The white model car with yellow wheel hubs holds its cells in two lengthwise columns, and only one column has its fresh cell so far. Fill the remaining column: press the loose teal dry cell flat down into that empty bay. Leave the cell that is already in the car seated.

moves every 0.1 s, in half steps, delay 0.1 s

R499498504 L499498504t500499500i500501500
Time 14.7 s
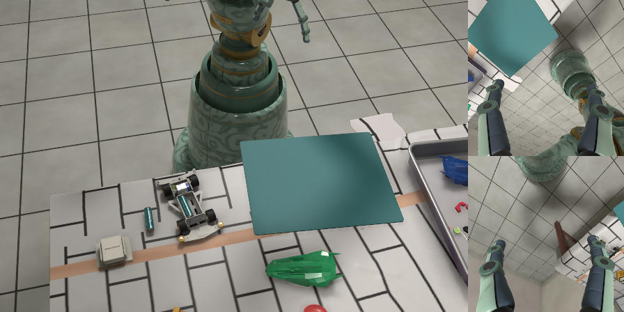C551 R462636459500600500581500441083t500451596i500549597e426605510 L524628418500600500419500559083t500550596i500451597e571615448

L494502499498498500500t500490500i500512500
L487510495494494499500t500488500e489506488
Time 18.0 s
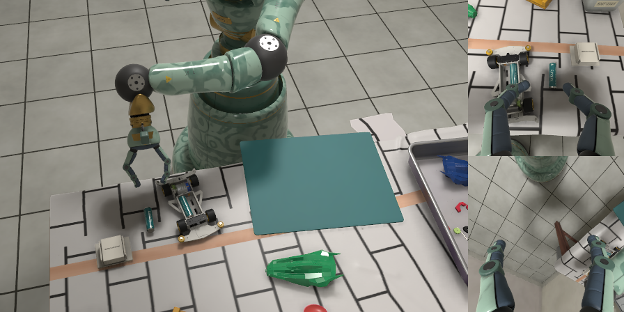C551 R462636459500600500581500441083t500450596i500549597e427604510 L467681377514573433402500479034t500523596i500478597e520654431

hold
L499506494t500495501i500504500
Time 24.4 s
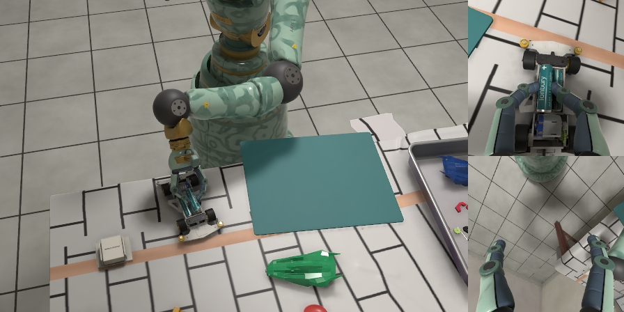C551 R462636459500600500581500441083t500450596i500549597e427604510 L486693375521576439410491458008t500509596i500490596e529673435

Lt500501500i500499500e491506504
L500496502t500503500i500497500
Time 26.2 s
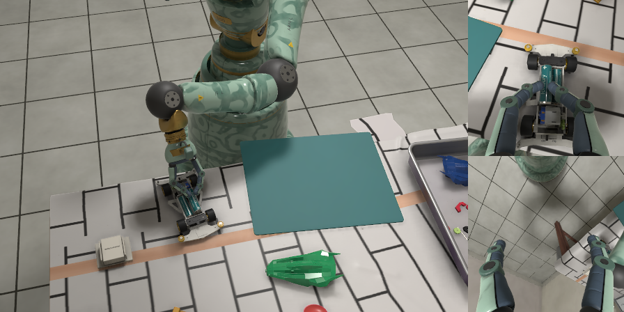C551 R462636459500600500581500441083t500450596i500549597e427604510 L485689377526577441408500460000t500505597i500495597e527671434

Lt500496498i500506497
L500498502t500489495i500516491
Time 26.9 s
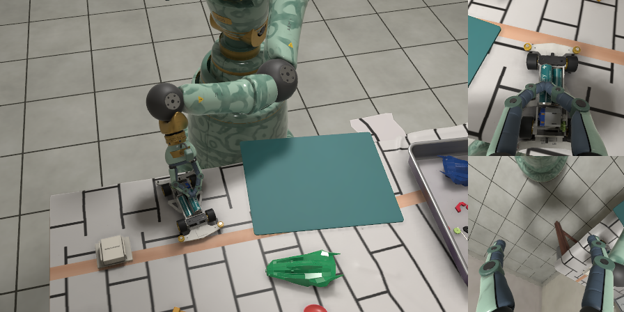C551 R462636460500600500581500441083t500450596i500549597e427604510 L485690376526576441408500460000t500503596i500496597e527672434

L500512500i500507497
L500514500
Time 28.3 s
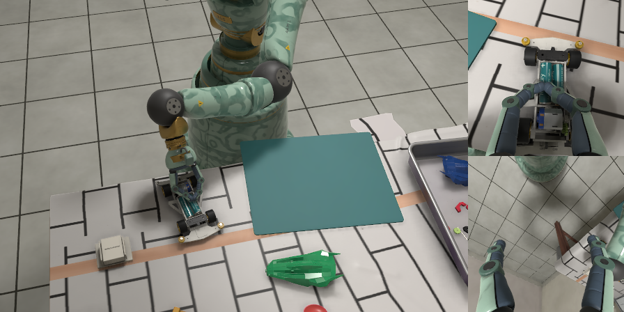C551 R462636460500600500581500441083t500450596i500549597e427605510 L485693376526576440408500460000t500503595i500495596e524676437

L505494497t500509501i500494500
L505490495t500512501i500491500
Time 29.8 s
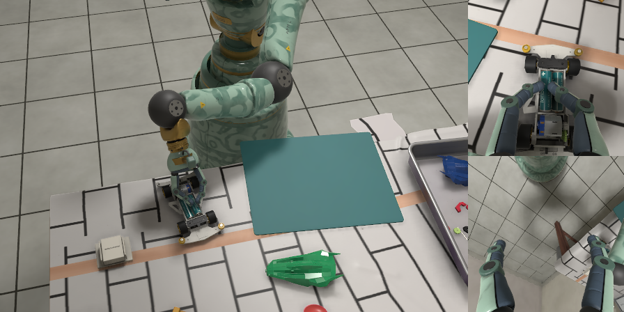C551 R462636459500600500581500441083t500450596i500549597e427604510 L486691374526577441408500460000t500505596i500495597e525674436

Lt500498499i500505498
Lt500491495i500515492
L500502502t500490495i500517491
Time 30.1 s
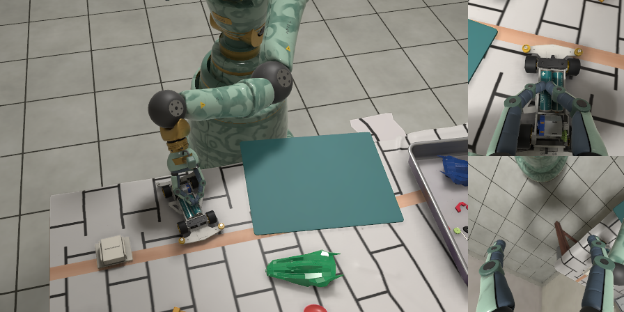C551 R462636459500600500581500441083t500450596i500549597e427604510 L486691374526577441408500460000t500504596i500497597e525674436

L502506500t500496499i500507497
L502508500
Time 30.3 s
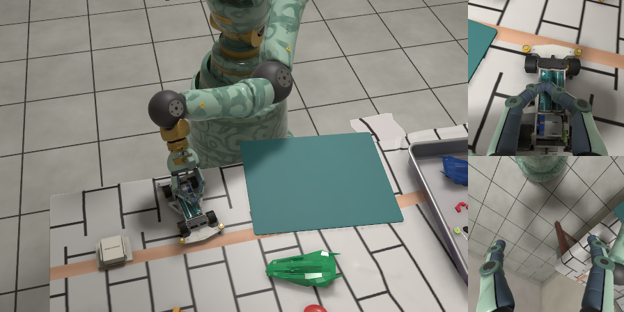C551 R462636459500600500581500441083t500450596i500549597e427604510 L486692374526577441408500460000t500504596i500497597e525674436

L502508500t500496498
L500512500i500506497
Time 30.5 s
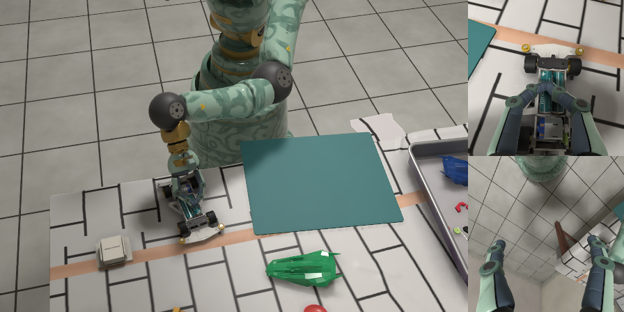C551 R462636460500600500581500441083t500450596i500549597e427604510 L487692373526576441408500460000t500505597i500498596e525675436

L500514500t500496497
L500516500t500496498
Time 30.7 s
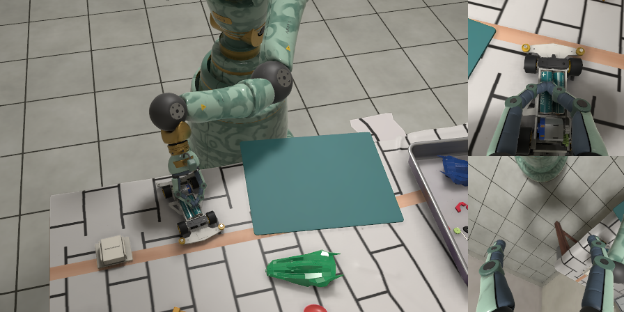C551 R462636460500600500581500441083t500450596i500549597e427604510 L487693373526576441408500460000t500504596i500497596e524675436

L500518500i500506498
L500522500
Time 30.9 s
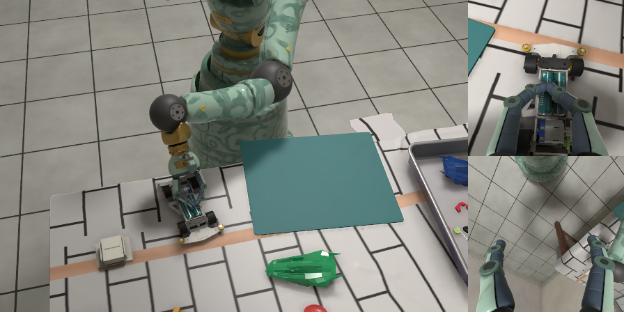C551 R462636460500600500581500441083t500450596i500549597e427605510 L487693373526576440409500460000t500505596i500497595e524675436

L500524500t500493497i500510497
hold
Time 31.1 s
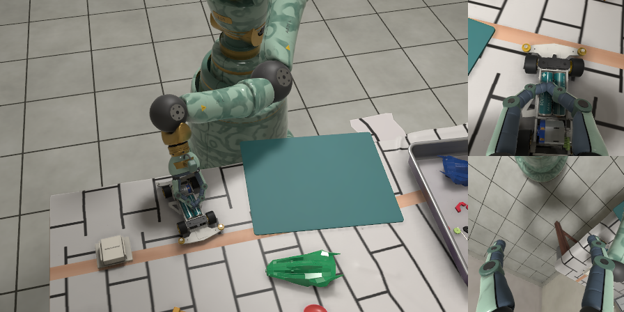C551 R462636460500600500581500441083t500450596i500549597e427605510 L487693373526576440409499460000t500505596i500497595e524675436

L500524500i500510497
hold
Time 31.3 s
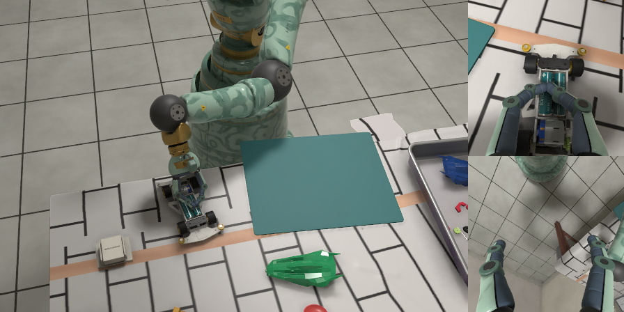C551 R462636460500600500581500441083t500450596i500549597e427605510 L487693373526576440409499459000t500505596i500497595e524675436

hold
L500510500t500495498i500508498
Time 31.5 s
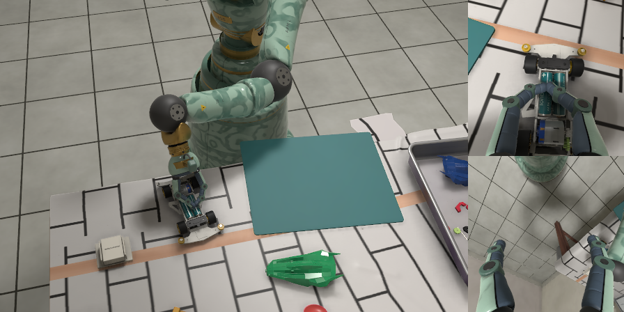C551 R462636460500600500581500441083t500450596i500549597e427605510 L487693373526576440409499460000t500504596i500497595e524675436

L501492504t500505500i500496501
L496458511t500517501i500483502
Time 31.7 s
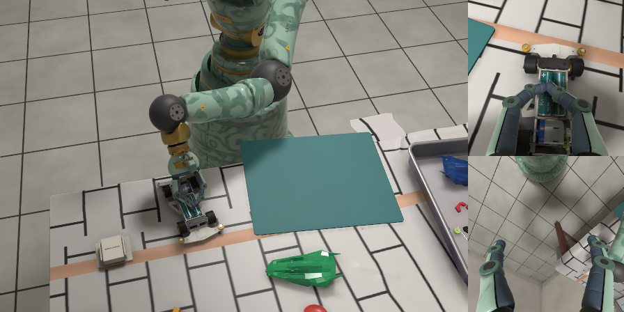C551 R462636459500600500581500441083t500450596i500549597e427605510 L487693373526576441408500460000t500505596i500496596e524675436

L493422524t500521500i500479501
L487410542t500516500e493470489
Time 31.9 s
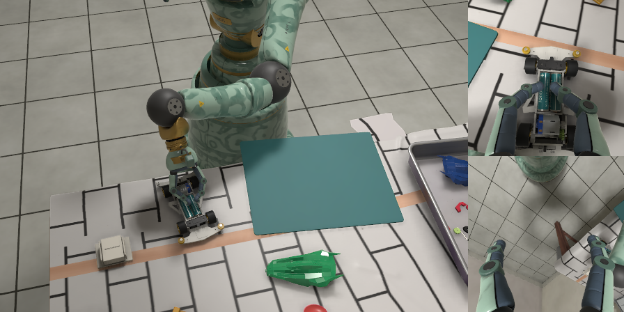C551 R462636459500600500581500441083t500450596i500549597e427605510 L485683376526577441408500460028t500521597i500482597e523673435

L483418551i500490500
L485442542t500502500
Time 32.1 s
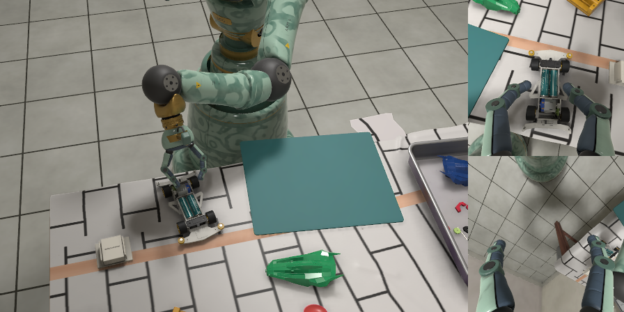C551 R462636459500600500581500441083t500450596i500549597e427605510 L483675381526576441408500460038t500525596i500476597e523670434

L488464529e497476495
L495482515e503480493
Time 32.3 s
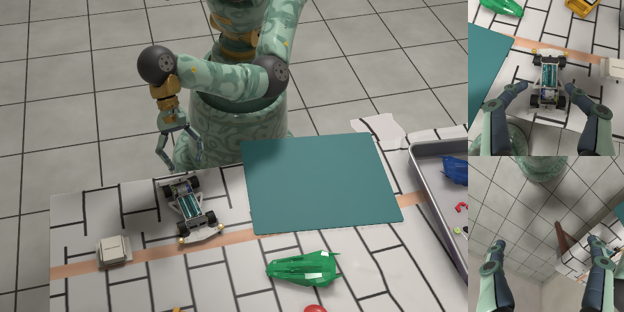C551 R462636459500600500581500441083t500450596i500549597e427604510 L482672383526576441408500460039t500526596i500476597e522667433

hold
hold
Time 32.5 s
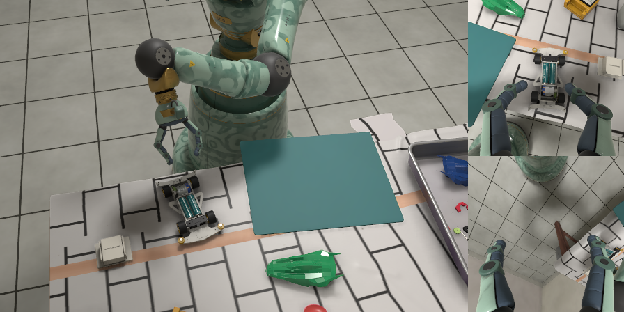C551 R462636459500600500581500441083t500450596i500549597e427604510 L482672384526576441408500460039t500525596i500475597e523666433

hold
hold
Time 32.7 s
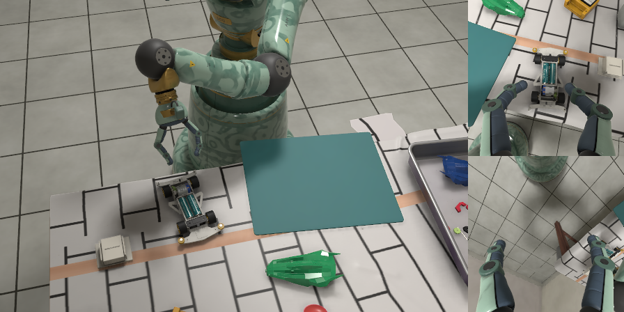C551 R462636459500600500581500441083t500451596i500549597e427604510 L482672384526576441408500460039t500525596i500475597e523666433

hold
L500500502
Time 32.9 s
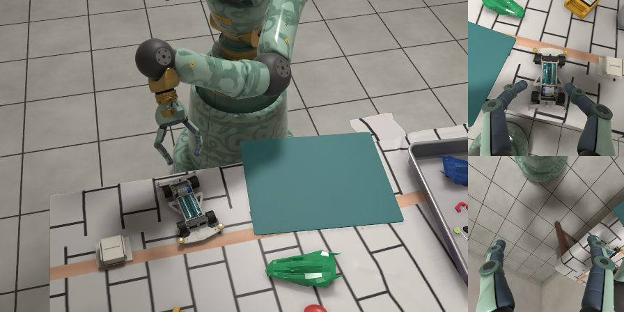C551 R462636459500600500581500441083t500450596i500549597e427604510 L482672384526576441408500460039t500525596i500475597e523666433

hold
hold
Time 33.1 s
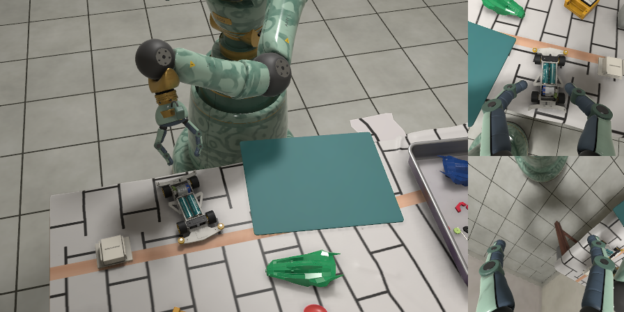C551 R462636459500600500581500441083t500450596i500549597e427604510 L482672384526577441408500460039t500525596i500475597e523666433

hold
hold
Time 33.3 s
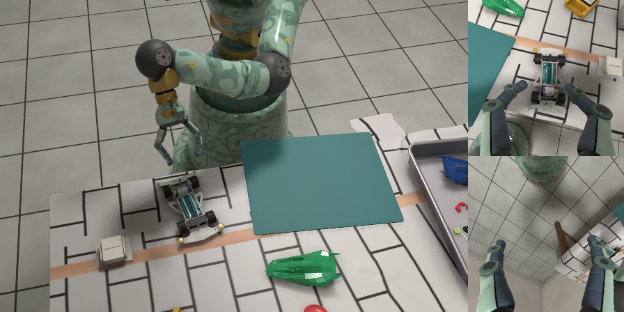C551 R462636459500600500581500441083t500450596i500549597e427604510 L482672384526577441408500460039t500525596i500475597e523666433

done
